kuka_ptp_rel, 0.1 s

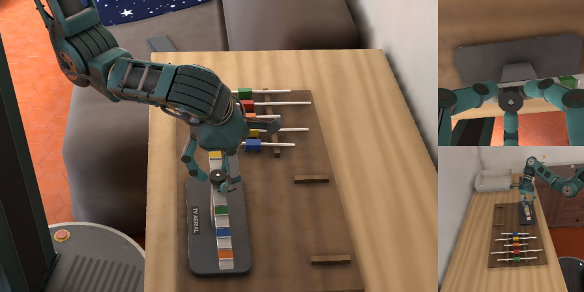R joints 32 22 89 43 -112 97, 460 -155 126, 0 0 -100, -37 -93 0, 36, tips 0 -26 152, 23 13 153, -23 13 153. Torso joints 813. Camera 596 -924 916, -13 72 -68, 98 20 2

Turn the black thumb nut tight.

GRIP(24.9)
SET_thumb({thumb_x 0.0, thumb_y -5.4, thumb_z -0.9})
SET_index({index_x 3.9, index_y 2.2, index_z -1.8})
SET_middle({middle_x -3.9, middle_y 2.2, middle_z -1.9})
